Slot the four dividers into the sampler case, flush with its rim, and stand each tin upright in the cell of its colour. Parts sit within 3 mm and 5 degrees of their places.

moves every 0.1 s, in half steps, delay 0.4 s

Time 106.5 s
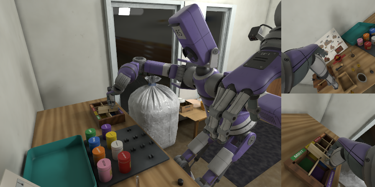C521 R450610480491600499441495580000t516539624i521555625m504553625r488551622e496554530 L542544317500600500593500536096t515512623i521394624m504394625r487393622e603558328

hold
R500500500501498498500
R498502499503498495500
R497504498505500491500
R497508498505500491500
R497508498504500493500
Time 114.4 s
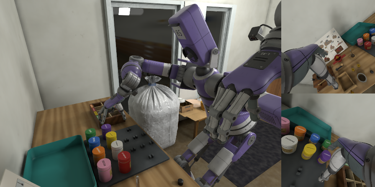C521 R461605429498600500404498474096t515488623i523602625m507607625r490540566e490550511 L542544317500600500593500536096t515512623i521394624m504394625r487393622e603558328

R512500445500462500500t500502500i500496500m500495500e496502475
R512500445498464499500i500496500m500495500e497498473
R513500443498464499500t500506500i500501500m499500500r500500499
R513500443500462500500t500501500i500499500m500498500
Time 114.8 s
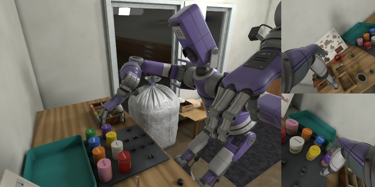C521 R463605422499600500409499458072t515506624i523592625m507594625r490540566e490551507 L542544317500600500593500536096t515512623i521394624m504394625r487393622e603558328

R512498445500462500500t500503500i500499500m500498500
R512498445501462498500t500498500m500499500
R512500445501464498500m500499500
R510500449500466500500
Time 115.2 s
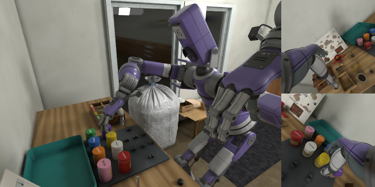C521 R465605411499600500423499437066t515507625i524587626m506588625r490540566e489551502 L542544317500600500593500536096t515512623i521394624m504394625r487393622e603558328

R509500455498470499500
R506508469498478499500
R503516486499490502500e500508488
R502512497499496502500e499500493
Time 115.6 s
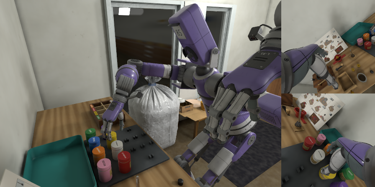C521 R468605399500600501444501417064t515508625i523587626m506587625r490540566e488553494 L542544317500600500593500536096t515512623i521394624m504394625r487393622e603558328

hold
hold
hold
hold
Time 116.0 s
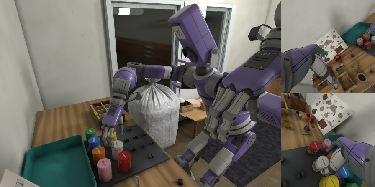C521 R469606392500600500458500409065t515507625i523587626m506587626r490540566e488556488 L542544317500600500593500536096t515512623i521394624m504394625r487393622e603558328

R500508500
R500516500
R500528500
R500536500t500502500i500498500m500497500
R500532500500502500500t500504500i500496500m500495500r500500501
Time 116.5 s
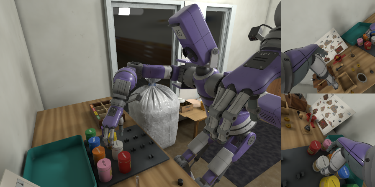C521 R469607392500600500459500409065t515507625i523587626m506587626r490540566e488556488 L542544317500600500593500536096t515512623i521394624m504394625r487393622e603558328

R502522501t500504500i500496500m500495500
R500510500500500500500t500504500i500496500m500495500
R500502500t500504500i500495500m500495500
Rt500504500m500495500
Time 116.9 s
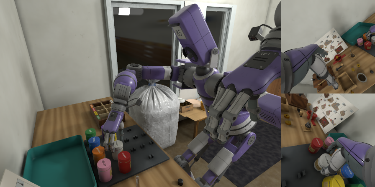C521 R469613392500600500458500409063t515508625i523586626m506585626r490540566e488558488 L542544317500600500593500536096t515512623i521394624m504394625r487393622e603558328

Rt500504500i500495500m500495500
R500500500t500504500i500495500m500495500
Rt500504500i500495500m500494500
Rt500499500i500494500m500500499
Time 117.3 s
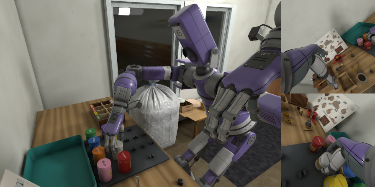C521 R470615392500600500458500409052t515513625i523580626m506579626r490540566e488560488 L542544317500600500593500536096t515512623i521394624m504394625r487393622e603558328

Rt500504499i500498499m500498499r500500499
R500498500t500511498i500496499m500495498r500500498
R500488500t501519497i499494499m500492498r500500497
R500472500t501519497i499492499m500491498r500500497
R500448500i499491498m500490497r500500497e503468499
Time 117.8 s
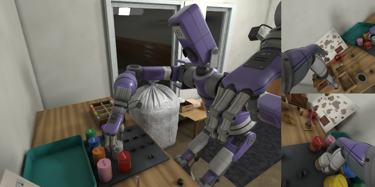C521 R470615392500600500458500409046t515513625i524574626m506575625r490540566e488560488 L542544317500600500593500536096t515512623i521394624m504394625r487393622e603558328

R498426503r500500497
R494416519r500500497
R488426542m500491498r500500497
R480452569500498500500
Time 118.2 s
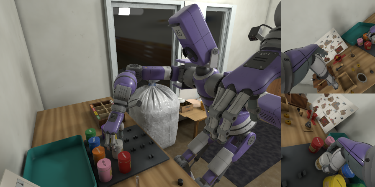C521 R470612392500600500458500409043t515516624i524575626m506574625r490540564e488559488 L542544317500600500593500536096t515512623i521394624m504394625r487393622e603558328

R474478593500496500500r500501497e503496582
R471496603501496498500e507506591
R471498603501496498500e512510589
R471500603r500501499e517510585
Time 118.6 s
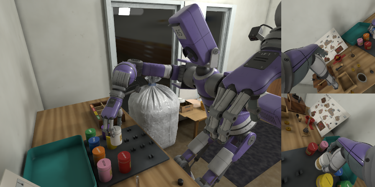C521 R468596396500600500458500409043t515516624i524574625m506574625r490540560e489551492 L542544317500600501593500536096t515512623i521394624m504394625r487393622e603558328

R472502601500496500500
R471500603
R470500604501498498500t502518497m500490497r500502499
R472500601501496498500
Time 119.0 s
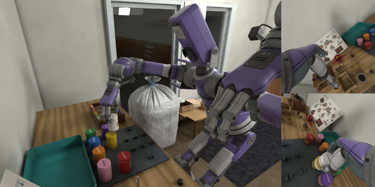C521 R461593420500600500461500408043t515516624i524574625m506574625r490541557e491552516 L542544317500600501593500536096t515512623i521394624m504394625r487393622e603558328

R471500603e531510560
R472500601503498499500e530506553
R472498601502498501500e528508545
R471500603500496500500e529510543
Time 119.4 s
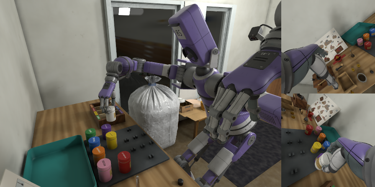C521 R456593440500600499462500407043t515516624i524574625m506574625r490542556e495556529 L542544317500600501593500536096t515512623i521394624m504394625r487393622e603558328

R471500603e527506538
R469500602501496498500
R471500603
R471500603502498501500
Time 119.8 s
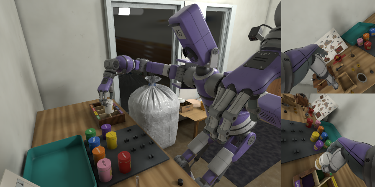C521 R449593462500600500465500406043t516516624i524574625m507574625r490544556e502558541 L542544317500600501593500536096t515512623i521394624m504394625r487393622e603558328

R471500603502498501500
R472500601500496500500
R472502596e501498503
R477520579502498501500e498500499
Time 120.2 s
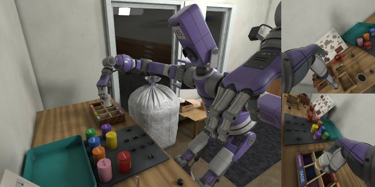C521 R442593484501600500467500406043t516516624i524574625m507574625r490544556e507560548 L542544317500600501593500536096t515512623i521394624m504394625r487393622e603558328

R483534555e498506499
R491536529e497506501
R497530510
R500516500
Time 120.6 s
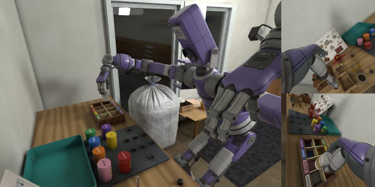C521 R436594506500600499469499405043t516516624i524574625m507574625r490544556e509560550 L542544317500600500593500536096t515512623i521394624m504394625r487393622e603558328

hold
hold
hold
R500506500501498503500
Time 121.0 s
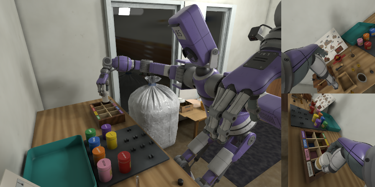C521 R433601514500600500470500405043t516516624i524574625m507574625r490544556e509562550 L542544317500600500593500536096t515512623i521394624m504394625r487393622e603558328

R501516503500498504500
R501532503
R501546503499500502500
R500544500
R500534500
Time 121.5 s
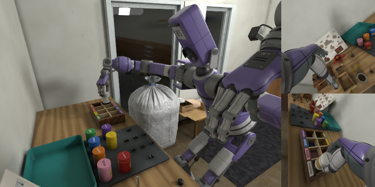C521 R434603514499600501471500404043t516516624i524574625m507574625r490544556e510563551 L542544317500600500593500536096t515512623i521394624m504394625r487393622e603558328

R501524498
R500516500
R500508500
R500502500
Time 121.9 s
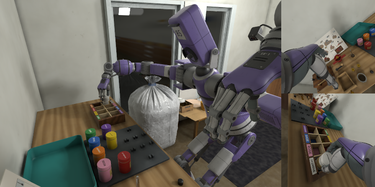C521 R434610515497600500470499404043t516516624i524574625m507574625r490544556e510565552 L542544317500600500593500536096t515512623i521394624m504394625r487393622e603558328

Rt500518497i499492499
hold
R500500500t500514498i499494499m500493498
Rt500505500i500498500m500497500
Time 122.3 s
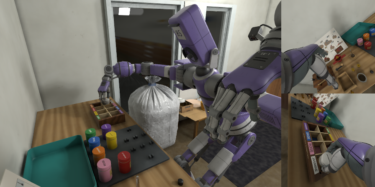C521 R434614515497600500470499404043t516516624i524574625m507574625r490544556e511566552 L542544317500600500593500536096t515512623i521394624m504394625r487393622e603558328

Rt500499500i500501500m500501500
Rt500499500m500501500
Rt501499500i500502500m500502500
Rt500498500i500502500m500502500
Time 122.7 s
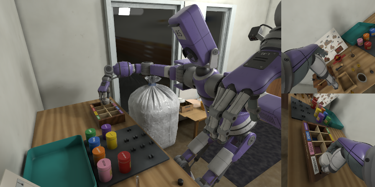C521 R434614515497600500471499404043t516516624i524574625m507574625r490544556e511566552 L542544317500600500593500536096t515512623i521394624m504394625r487393622e603558328

Rt500496500i500504500m500504500
Ri500504500m500504500
Rt500499500m500504500r500498504
Rt500501500i500502500r500499505
R500498500t499500500i500503500m500503500r500499505
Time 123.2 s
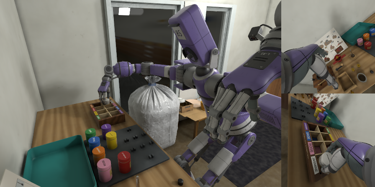C521 R434614515497600500471499404049t516513624i524577625m507577625r490544556e511566552 L542544317500600500593500536096t515512623i521394624m504394625r487393622e603558328

R500488500t499496500i500506500m500506500r500499505
R499474497r500499505
R503456481r500499504
R506450460r500499503
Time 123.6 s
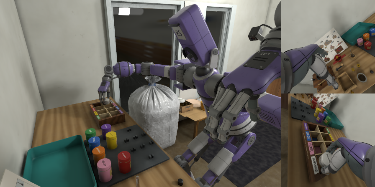C521 R434614515497600500471499404055t516511624i524581625m507581625r490542560e511566552 L542544317500600500593500536096t515512623i521394624m504394625r487393622e603558328

R509466430500498500500
R512488404501496498500e482488483
R512498395
R513500393498498499500
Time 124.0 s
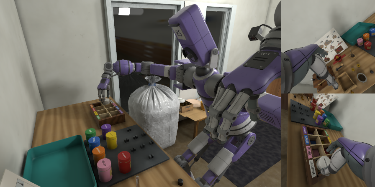C521 R434606510497600500470499404064t515507624i524586625m507587625r490541565e510564551 L542544317500600500593500536096t515512623i521394624m504394625r487393622e603558328

R514500396498496499500
R513500393
R513500393500496500500
R513502393e469492453
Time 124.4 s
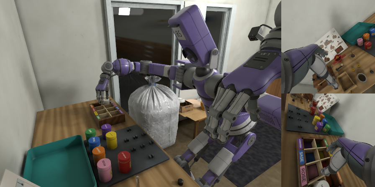C521 R437604491498600501472500404064t515507624i524586625m507587625r490540566e507563548 L542544317500600500593500536096t515512623i521394624m504394625r487393622e602558328

R514500391500498500500e469492449
R513500393500496500500e467492440
R513502393e469496437
R511498397498498499500e472492434
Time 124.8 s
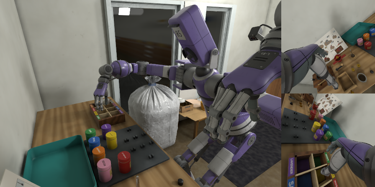C521 R440605465499600501475500403064t515507624i524586625m507587625r490540566e499562537 L542544317500600500593500536096t515512623i521394624m504394625r487393622e603558328

R514498396498498499500e473494428
R514500391499496502500e476494423
R514502391500496500500e480492416
R513498393
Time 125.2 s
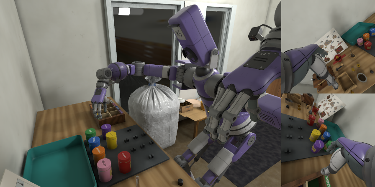C521 R443605442499600501477500403064t515507624i524586625m507587625r490540566e492560523 L542544317500600500593500536096t515512623i521394624m504394625r487393622e603558328

R513498393500498500500
R513502398499496502500
R513500393497496501500
R513500398e509496402
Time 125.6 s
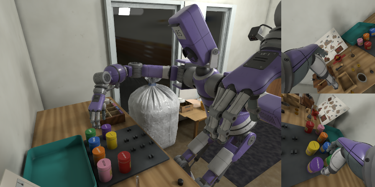C521 R446604421500600501479501402064t515507624i524586625m507587625r490540566e489559510 L542544317500600500593500536096t515512623i521394624m504394625r487393622e603558328

R513500402500498500500
R511500415
R507510447500498500500
R503516474
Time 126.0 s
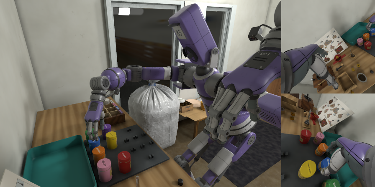C521 R450605398500600500482500402064t515507624i524586625m507587625r490540566e488560489 L542544317500600500593500536096t515512623i521394624m504394625r487393622e603558328

R499510493
R501502498499500502500
R500500500
hold
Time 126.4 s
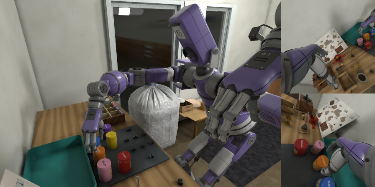C521 R452606383501600501483501401064t515507624i524586625m507587625r490540566e492560470 L542544316500600500593500536096t515512623i521394624m504394625r487393622e603558328

R499502502
R500508500
R500516500
R500528500
R500536500t500503500i500497500m500497500
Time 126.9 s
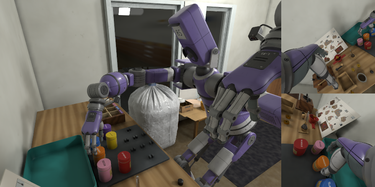C521 R452607382500600500483500401064t515507624i524586625m507587625r490540566e492561469 L542544317500600500593500536096t515512623i521394624m504394625r487393622e603558328

R500532500497500501500t500505500i500495500m500495500
R500520500m500495500
R499510502500500500500t500504500i500495500m500495500
Rt500504500i500495500m500495500
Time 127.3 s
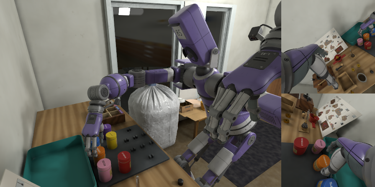C521 R452610382500600500483500401064t515507624i524586625m507587625r490540566e492563469 L542544317500600500593500536096t515512623i521394624m504394625r487393622e603558328

Rt500504500i500495500m500495500
Rt500504500i500495500m500495500
Rt500504500i500495500m500495500
Rt500499500i499500500m500495500
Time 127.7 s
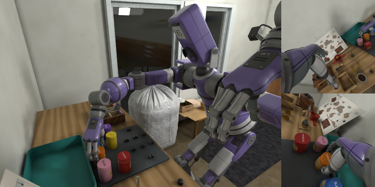C521 R452615382500600499483499401054t515512624i524581625m507581625r490540566e492566470 L542544317500600500593500536096t515512623i521394624m504394625r487393622e603558328

Rt500503500i499499500m500499500
Rt501510499i499496500m500497499r500500498
R500498500t501518498i499492499m500494498r500500497
R500486500t501519497i499491498m499492497
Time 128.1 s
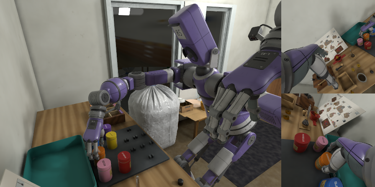C521 R452615382500600500483500401046t515514625i524575626m507575626r490540566e492566470 L542544317500600500593500536096t515512623i521394624m504394625r487393622e603558328

R500470500t501519497i499489498m499490497r500500497
R500444500r500500497e501464498
R500422504
R494416527m500491498r500500497
R487426552500502500500
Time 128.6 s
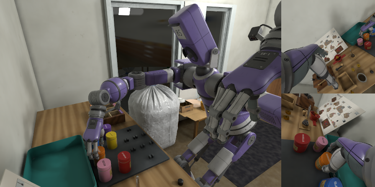C521 R452614382500600500483500401043t515516625i523575626m506574625r490540564e492565470 L542544317500600500593500536096t515512623i521394624m504394625r487393622e603558328

R481454581t501519496r500501497
R476482601501502498500e482490591
R472500608501504498500e488496596
R473500606r500501498
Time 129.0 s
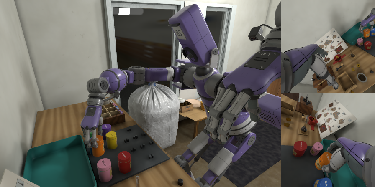C521 R451599384500600500483500401043t515516625i523574626m506574625r490540560e492557471 L542544316500600501593500536096t515512623i521394624m504394625r487393622e603558328

R474500609500504500500
R473500606
R471500610501504498500e509504578
R473500606e515502572
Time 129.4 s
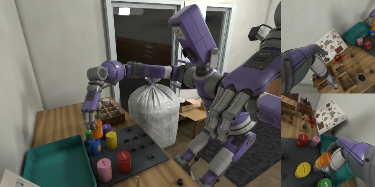C521 R445593408500600500481500402043t514516624i523574626m506574625r490541558e488554495 L542544317500600501593500536096t515512623i521394624m504394625r487393622e603558328

R475500607500502500500e515506568
R473500606500504500500e516506562
R474502605e517504553
R472500608501504498500
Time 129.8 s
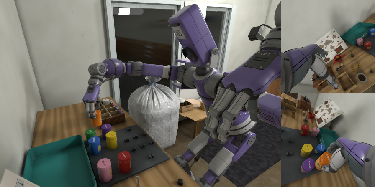C521 R440593428500600499478499402043t514516624i523574626m506574625r490542556e489556509 L542544317500600501593500536096t515512623i521394624m504394625r487393622e603558328

R473498606
R473500606502504501500
R474500609502504501500
R474500609
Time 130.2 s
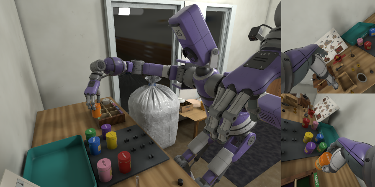C521 R433593455500600499476499403043t514516624i523574626m506574625r490542556e494557526 L542544317500600501593500536096t515512623i521394624m504394625r487393622e603558328

R473500606500502500500e507498513
R471500605501504498500e503490502
R475500598501504498500
R479500584502504501500
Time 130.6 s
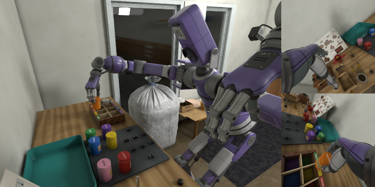C521 R427593479500600499473499404043t514516624i523574626m506574625r490542556e497559532 L542544317500600501593500536096t515512623i521394624m504394625r487393622e603558328

R485504560
R492510530
R498508512
hold
